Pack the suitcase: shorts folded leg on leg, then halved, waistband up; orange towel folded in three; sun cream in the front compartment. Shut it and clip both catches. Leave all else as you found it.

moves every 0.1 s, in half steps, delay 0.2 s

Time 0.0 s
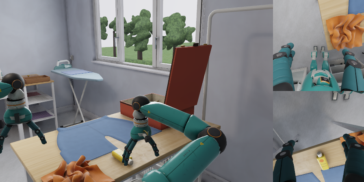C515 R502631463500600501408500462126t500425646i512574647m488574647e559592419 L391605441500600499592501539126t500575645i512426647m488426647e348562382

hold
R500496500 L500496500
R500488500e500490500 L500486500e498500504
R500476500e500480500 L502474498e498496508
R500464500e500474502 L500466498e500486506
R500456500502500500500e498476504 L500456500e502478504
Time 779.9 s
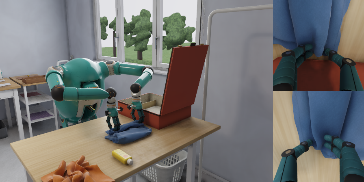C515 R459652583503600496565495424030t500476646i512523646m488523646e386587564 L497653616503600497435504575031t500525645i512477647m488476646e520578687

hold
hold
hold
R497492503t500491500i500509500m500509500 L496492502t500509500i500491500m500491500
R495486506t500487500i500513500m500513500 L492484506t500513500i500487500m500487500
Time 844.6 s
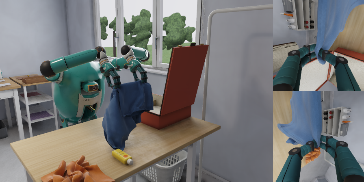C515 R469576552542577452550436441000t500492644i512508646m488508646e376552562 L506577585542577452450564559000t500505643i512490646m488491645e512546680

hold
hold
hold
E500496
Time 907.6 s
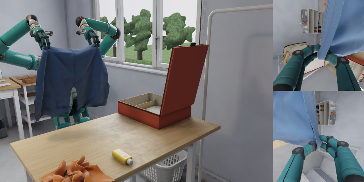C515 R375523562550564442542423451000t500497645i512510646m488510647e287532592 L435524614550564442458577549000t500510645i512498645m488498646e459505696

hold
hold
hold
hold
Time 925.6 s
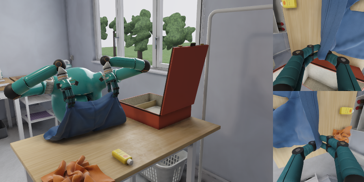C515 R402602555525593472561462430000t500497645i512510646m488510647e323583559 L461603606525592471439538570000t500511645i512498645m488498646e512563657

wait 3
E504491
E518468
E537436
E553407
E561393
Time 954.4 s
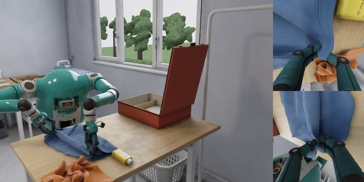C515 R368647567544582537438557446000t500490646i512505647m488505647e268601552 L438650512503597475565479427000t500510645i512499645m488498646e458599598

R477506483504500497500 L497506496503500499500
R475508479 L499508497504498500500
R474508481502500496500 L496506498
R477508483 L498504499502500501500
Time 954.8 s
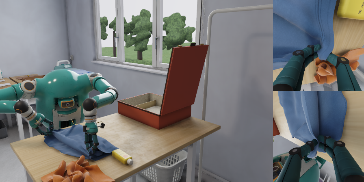C515 R364648564545581539439559448000t500490646i512505647m488505647e264599555 L438651512503597477565481426000t500510645i512499645m488498646e456599597

R480506486503498499500 L499504497503500499500
R485504489 L499504497
R490504493501500498500
R495502497
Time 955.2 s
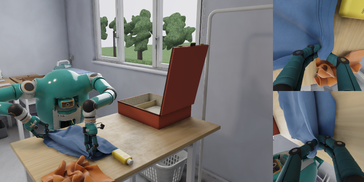C515 R359650560546579540440561448000t500490646i512505647m488505647e261598557 L438652511503598480565482426000t500510645i512499645m488498646e454599596

hold
hold
hold
Rt500528483m500477487 L501502498502500501500i500518490m500519489
Rt500519489i500486492m500486492 Lt500483490i500510494m500511493
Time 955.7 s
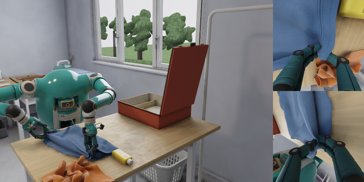C515 R359650559546579540440561448000t500490646i512505647m488505647e261598558 L438652511503598479565482426000t500510645i512499645m488498646e454599596

Rt500501497i500504498m500504498 L500500500t500498498i500493500m500495499
Rt500487499i500516499m500516499 Lt500510501i500482502m500483501
Rt500485500i500518500m500518499 Lt500512501i500481502m500482501
Rt500486502i500516501 Lt500512502i500484502m500485501
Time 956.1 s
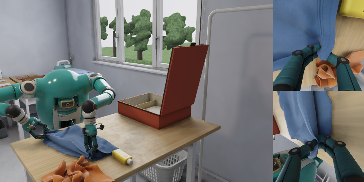C515 R359650559546579540440561448001t500490644i512507646m488508646e261598558 L438653511503598480565483426000t500511644i512495645m488494645e453599596

Rt500494501i500507501m500507501 Lt500505500i500494500m500494500
Rt500499500m500502500 Lt500501500i500499500
Ri500499500m500500501
Rm500499500
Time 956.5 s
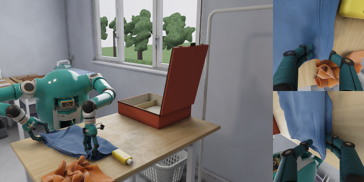C515 R359650559546579540440561448030t500476645i512523647m488523647e261598558 L438653511503598480565483426025t500522645i512479647m488479646e453599596

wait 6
R493494492499500502500t500491500i500509500m500509500 L496492505t500509500i500491500m500491500
R483488485t500487500i500512500m500512500 L491482509t500515500i500485500m500486500
R476480480496500503500i500511500 L490470511m500487500
R475470477495502506500m500506500 L490462511498500499500
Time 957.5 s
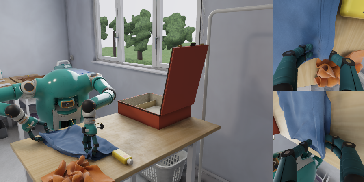C515 R357649558546579540440561448043t500469645i512529647m488530647e260596559 L437651512503598480565483426040t500529645i512472647m488472647e454598596

R482460478496504509500 L496456509
R492454480497506512500 L503452508
R499450479494506513500 L507448508
R503448479493506514500 L510452511
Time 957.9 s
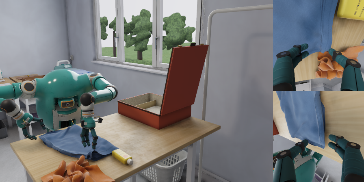C515 R353641553542583536435555448054t500463645i512535647m488535647e259591559 L436641514504598479565482426055t500537645i512465647m488465646e457594597

R509450482495508515500 L512464512502500501500
R513454482494512517500 L518474513502498501500
R518460480491514518500 L525484518504496500500
R524462478491516518500 L530490521504494500500
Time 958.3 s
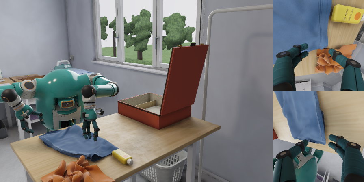C515 R354630549534589529425545451055t500463645i512535647m488535647e264589555 L439633517504598480566483427055t500537645i512464647m488465646e460590599

R529466476492518521500 L539492525504494502500
R532468475492518521500 L545494530504494502500
R533472478491516518500 L545496530504494502500
R532478480492514516500 L543498527502494501500
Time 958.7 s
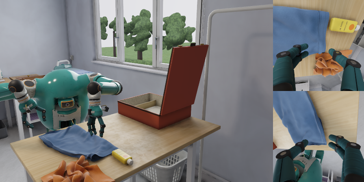C515 R360622543524595520414530459055t500463645i512535647m488535647e277589547 L447631523504598483569485429055t500537645i512464647m488465646e466589603

R526484483494510513500 L533500520502496501500
R519490489496508509500 L524500516
R509494495 L512498508
R503498499e500494500
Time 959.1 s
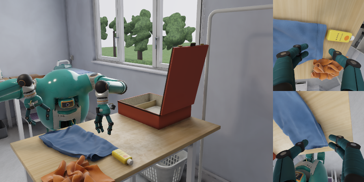C515 R365618540515598514408519466055t500463645i512535647m488535647e287588542 L455630528504599484571486431055t500537645i512464647m488465646e472590607

Re495492502
hold
hold
hold
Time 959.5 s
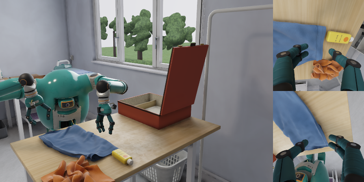C515 R366618539515598514408519466055t500463645i512535647m488535647e288587542 L455630528504599484571486431055t500537645i512464647m488465646e472590607

hold
L502504501502494501500
L506508501504488502500
L508512502505482504500
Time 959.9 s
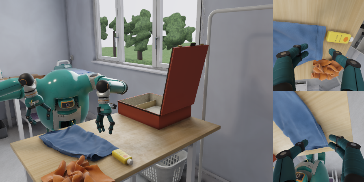C515 R366618540516598514408519466055t500463645i512535647m488535647e288586542 L455631528504599485572487432055t500537645i512464647m488465646e472590607

L510514502506476507500
L513514502506474507500
L513514502506474507500
L512514503506474507500
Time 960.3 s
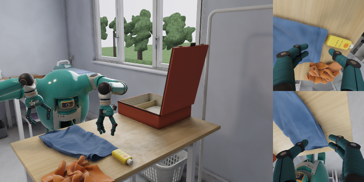C515 R366618539515598514408519466055t500463645i512535647m488535647e288586542 L458634528501599490584493447055t500537645i512464647m488465646e471591606

L512514503506474505500
L513514502506474505500
L513516502506476507500
L512516503506476507500
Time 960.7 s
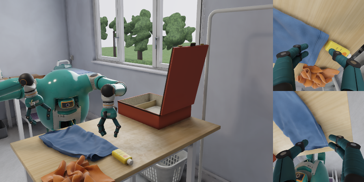C515 R366618540515598514408519466055t500463645i512535647m488535647e288586542 L460636529499600494593499462055t500537645i512464647m488465646e470592605

L512514503506474507500
L512514503506474507500
L512514503506476505500
L513512502506478505500
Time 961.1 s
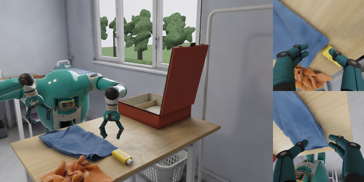C515 R366618539516598514408519466055t500463645i512535647m488535647e288586542 L462640530494600498598506481055t500537645i512464647m488465646e469594605

L511510501505480504500
L506508501503484504500
L504506502501490503500
hold
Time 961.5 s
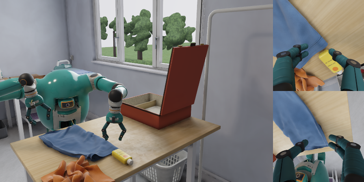C515 R366618539515598514408519466055t500463645i512535647m488535647e288586542 L465642530490600500599510497055t500537645i512464647m488465646e468594604

L502500501500498500500
hold
hold
L500506500
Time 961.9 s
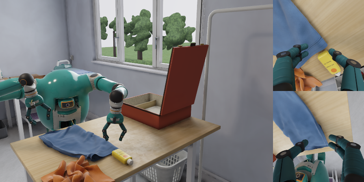C515 R366618539516598514408519466055t500463645i512535647m488535647e288586542 L465643530490599500599510499055t500537645i512464647m488465646e469595604

L501514498
L503524499
L504530502500502500500
L504530502
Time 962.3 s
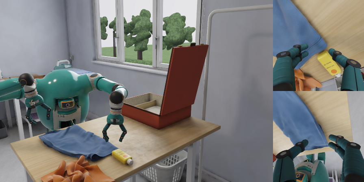C515 R366618539516598514408519466055t500463645i512535647m488535647e288586542 L465645530490599500599510499055t500537645i512464647m488465646e468596604

L502528501
L502528501
L502524501
L502518501
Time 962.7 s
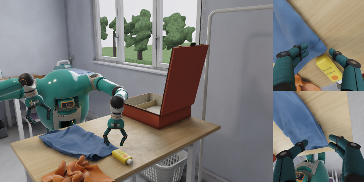C515 R366618539516598514408519466055t500463645i512535647m488535647e288586542 L466653531490599500599510498055t500537645i512464647m488465646e469599605

L500512500
L500506500
hold
hold
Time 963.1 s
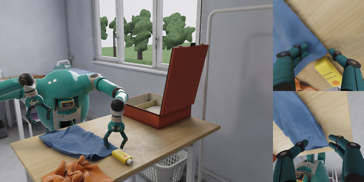C515 R366618539516598514408519466055t500463645i512535647m488535647e288586542 L466655531490599500599510498055t500537645i512464647m488465646e469601605

hold
L500502500
L500504500
L500506500
L500506500
L500506500
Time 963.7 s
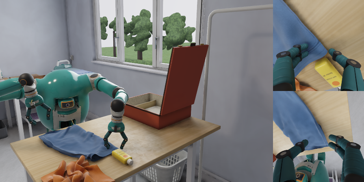C515 R366618539516598514408519466055t500463645i512535647m488535647e288586542 L466655531490599500599510498055t500537645i512464647m488465646e469601605

L500506500
hold
hold
Lm500499500
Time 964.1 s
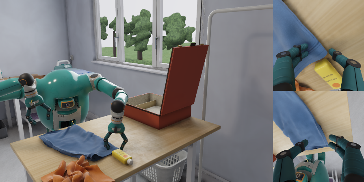C515 R366618539516598514408519466055t500463645i512535647m488535647e288586542 L466657531490599500599510498055t500537645i512465647m488465646e469602605

Li500499500
Lt500496500i500504500m500504500
Lt500495500i500505500
Lt500495500i500505500m500505500
Lt500495500i500505500m500505500
L500502500t500495500i500505500m500505500
L502504501t500495500i500505500m500505500
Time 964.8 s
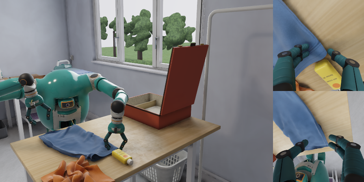C515 R366618540516598514408519466055t500463645i512535647m488535647e288586542 L466657531490599500599510498046t500531645i512469647m488469646e469602605

L502506501t500495500i500505500m500505500
Lt500495500i500505500m500505500
Lt500495500i500506500m500505500
L503506499t500495500i500506500m500505500
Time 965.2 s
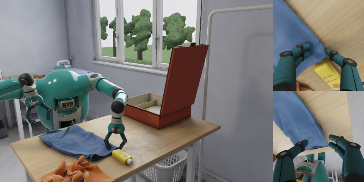C515 R366618540516598514408519466055t500463645i512535647m488535647e288586542 L466657531490599500599510498036t500526645i512473647m488473647e469602605

Lt500495500i500506500m500505500
L502506501t500495500i500506499m500505500
Lt500495500i500507499m500506500
Lt500495500m500506500
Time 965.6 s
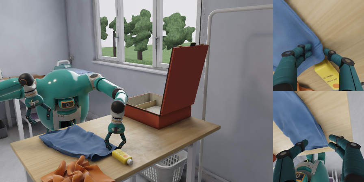C515 R365618540516598514408519466055t500463645i512535647m488535647e288586542 L465657531489599500599511498027t500520646i512476647m488476647e469602605

Lt500495500i500506500m500506500
Lt500495500i500506500m500506500
L504508500t500495500i500506500m500507500
Lt500495500i500507499m500507499
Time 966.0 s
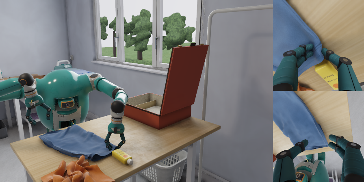C515 R365618540516598514408519466055t500463645i512535647m488535647e288586542 L465657531489599500599511498019t500515646i512479647m488479647e469602605

Lt500494500i500507499m500508499
L504508502t500494500i500507499m500502499
L504506502t500494499i500507499
Lt500493499i500501499
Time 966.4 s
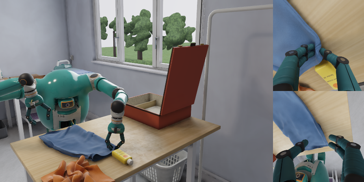C515 R365618540516598514408519466055t500463645i512535647m488535647e288586542 L465656530489599500599511498009t500509646i512483647m488483647e469602605

Lt500493499i500501499
Lt500494497i500507498m500505499
Lt500485491i500517494m500514495
Lt500476484i500525490m500522491
Lt500475483i500525489m500522490
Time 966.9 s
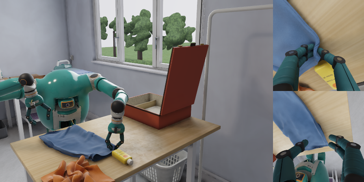C515 R366618540516598514408519466055t500463645i512535647m488535647e288586542 L466657531489599500599511498002t500503645i512484647m488483646e469602605

Lt500476484
L503508499
hold
L502506501
Lm500520492
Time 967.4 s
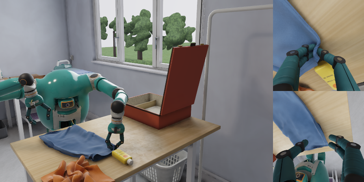C515 R365618540516598514408519466055t500463645i512535647m488535647e288586542 L466657531489599500599511498000t500503644i512486646m488485645e469602605

hold
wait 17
L504506502497500496500
L504504502492500494500
L505500504485500490500
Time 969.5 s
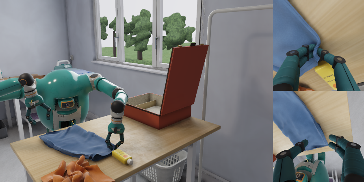C515 R365618540516598514408519466055t500463645i512535647m488535647e288586542 L465657531490600499599510498000t500503644i512486646m488486646e470602606

L504498506481500489500
L503496508479498488500
L503496508478498485500
L502494505478500485500
